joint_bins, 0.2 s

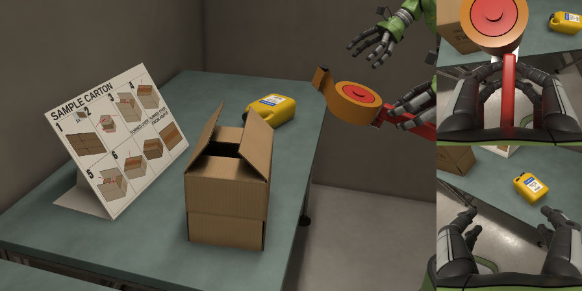R joints 20 -20 64 92 67 -117 103, 562 -243 260, 70 25 -67, 34 -94 0, 109, tips 18 -63 147, 18 62 147, -18 62 147, -18 -62 147. L joints 19 -21 67 90 67 -115 102, 562 240 261, 70 -26 -67, -34 -94 0, 15, tips 18 15 145, 18 -16 145, -18 -16 145, -18 15 145. Torso joints 662. Base. Camera 843 1149 651, 12 -87 -47, -99 -13 -1

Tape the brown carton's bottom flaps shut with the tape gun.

128 128 128 128 128 128 128 221 128 128 128 128 128 128 128 128 128 128 128 128 128 128 128 128 128 128 128 0 128 128 128 128 128 128 128 128 128 128 128 128 128 137 176 127
